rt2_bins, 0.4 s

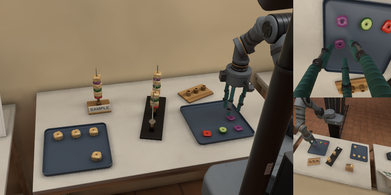R 548 -112 63, -1 0 -100, -76 65 1, 50. Base. Camera -481 524 939, 79 -20 -58, -23 -97 2

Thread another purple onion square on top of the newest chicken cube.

0 127 123 117 129 127 129 155 128 128 128
